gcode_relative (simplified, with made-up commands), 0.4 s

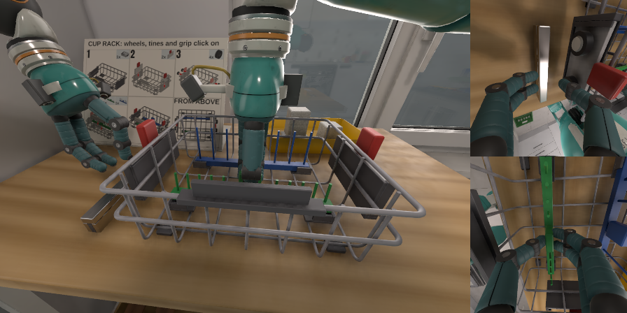R 373 -100 80, -5 2 -100, 93 -37 -5, 5, tips 0 -10 144, 12 12 146, -12 12 147. L 502 105 75, -28 -34 -90, -34 -84 43, 31, tips 0 24 145, 12 -24 146, -12 -24 146. Base. Head -16 31. Camera 194 -25 230, 82 -24 -51, -28 -96 0

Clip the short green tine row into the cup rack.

T1 G91 G1 X-0.4 Y-0.2 Z-8.0 A0.0 B0.0 C-0.5 S0.0
T1 M100 (thumb) 0.0 -0.1 1.0
T2 G91 G1 X0.0 Y0.0 Z0.0 A0.0 B0.0 C0.0 S31.8
